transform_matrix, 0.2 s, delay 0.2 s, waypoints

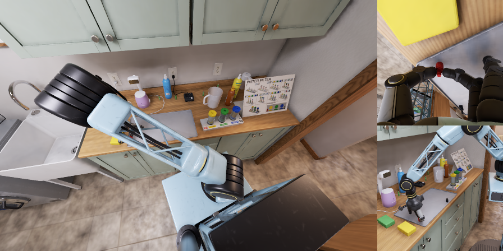R 604 365 935, -14 -14 -98, 70 -71 1, 11, tips 0 -20 158, 30 105 171, 0 15 160, -30 105 171. Camera 7 174 1732, 53 -24 -81, -41 -91 0
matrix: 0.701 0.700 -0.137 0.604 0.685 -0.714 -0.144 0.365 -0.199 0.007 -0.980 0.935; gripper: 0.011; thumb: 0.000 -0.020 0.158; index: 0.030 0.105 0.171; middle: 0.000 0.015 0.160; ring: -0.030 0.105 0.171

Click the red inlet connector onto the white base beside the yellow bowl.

matrix: 0.701 0.700 -0.137 0.588 0.685 -0.714 -0.145 0.292 -0.199 0.008 -0.980 0.961; gripper: 0.000; thumb: 0.000 -0.012 0.154; index: 0.030 0.099 0.175; middle: 0.000 0.004 0.155; ring: -0.030 0.097 0.175
